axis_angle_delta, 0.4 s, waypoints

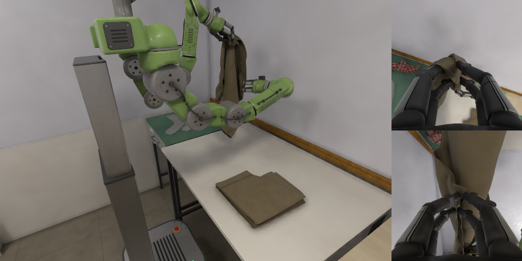R 640 63 388, -4 99 -14, -100 -4 0, 0, tips 19 1 144, 18 12 149, -18 6 148, -18 -8 147. L 582 130 636, 84 0 -54, 19 -94 29, 0, tips 19 4 147, 18 -12 147, -18 -5 147, -18 10 148. Base. Camera -119 -820 684, 39 81 -44, 89 -46 -6

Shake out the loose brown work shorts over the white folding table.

right position: 0.0 0.0 0.0; thumb: -0.1 2.3 -1.5; index: 0.0 -4.2 -2.8; middle: 0.0 -4.0 -2.9; ring: 0.0 3.8 -2.7
left position: 0.0 0.0 0.1; rotation: 0.76 -0.64 -0.09 0.2; gripper: 0.0; thumb: -0.1 -2.8 -1.8; index: 0.0 4.0 -2.6; middle: 0.0 3.8 -2.7; ring: 0.0 -4.0 -2.8
base: 0.0 0.0 0.0
